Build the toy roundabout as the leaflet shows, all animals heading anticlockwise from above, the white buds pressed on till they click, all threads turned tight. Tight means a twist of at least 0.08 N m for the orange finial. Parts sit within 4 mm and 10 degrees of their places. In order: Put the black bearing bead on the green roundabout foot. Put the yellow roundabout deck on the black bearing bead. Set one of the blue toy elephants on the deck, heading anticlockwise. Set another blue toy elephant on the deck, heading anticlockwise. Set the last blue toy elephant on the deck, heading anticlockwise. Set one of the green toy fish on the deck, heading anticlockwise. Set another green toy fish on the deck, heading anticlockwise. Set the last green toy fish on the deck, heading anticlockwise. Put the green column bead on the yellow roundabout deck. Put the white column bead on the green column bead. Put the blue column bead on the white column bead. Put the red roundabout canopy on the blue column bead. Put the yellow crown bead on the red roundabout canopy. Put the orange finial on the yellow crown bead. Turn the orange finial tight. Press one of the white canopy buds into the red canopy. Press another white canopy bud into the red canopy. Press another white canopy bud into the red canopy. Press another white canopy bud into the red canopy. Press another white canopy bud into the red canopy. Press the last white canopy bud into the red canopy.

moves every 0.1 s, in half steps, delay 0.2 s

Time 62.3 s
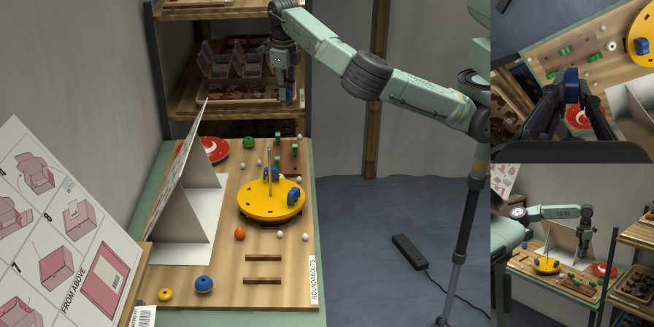C532 R521663613500600500462500408015e566620536

R455500397498426499500
R457500398498428499500
R455500399500428500500
R454500396499426502500
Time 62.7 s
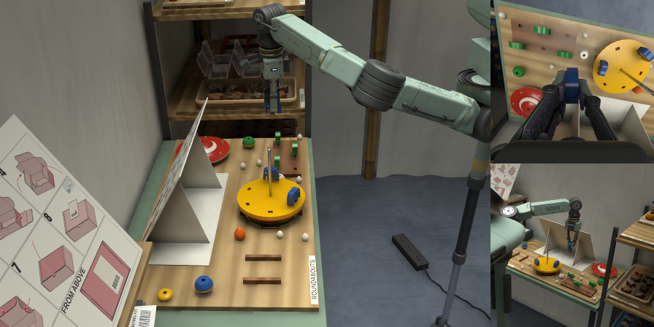C532 R511662590500600501518500402015e570621524

R455504397499426502500
R458514401498422499500
R458528405498416499500
R463550417500414500500
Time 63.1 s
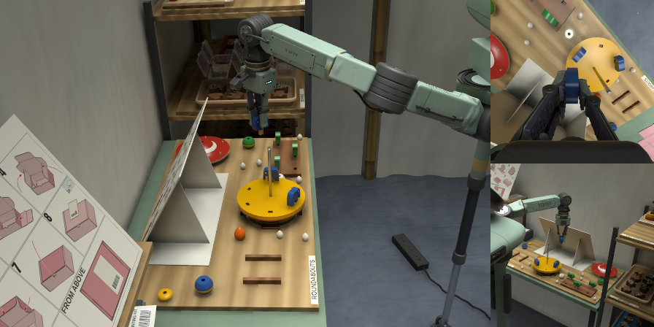C532 R502662568500600501567501426015e574620517

R471568434499414502500
R480586452499416502500e498536472
R487598469500420500500e493554470
R491600478500426500500e493552474
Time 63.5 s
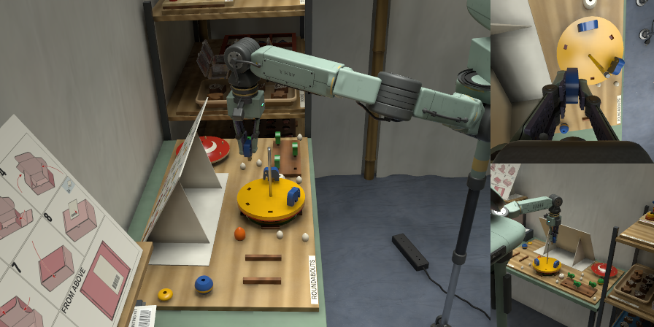C532 R494673549500600500598500482015e575624512

R493584487500442500500
R496556494499460502500
R499532497499478502500
R501514498500490500500
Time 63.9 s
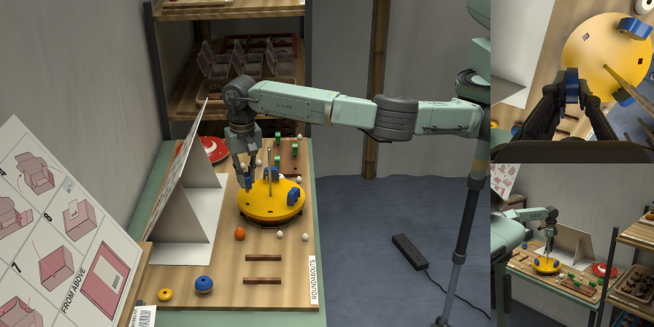C532 R491693544500600500594499535015e574634507

hold
hold
R500508500
R500516500499502502500
